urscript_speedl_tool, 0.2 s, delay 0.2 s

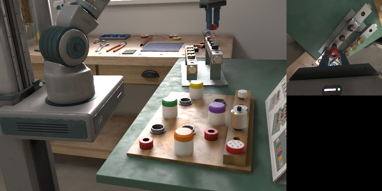R 270 202 1262, 0 100 0, -77 0 -63, 32. Base. Camera 397, -2 36 93, 100 6 0

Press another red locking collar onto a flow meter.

speedl(in_tool([0.000, 0.002, 0.084, 0.00, 0.00, 0.00]), a=5)
rq_move(255)
set_base([0.000, 0.000, 0.00])
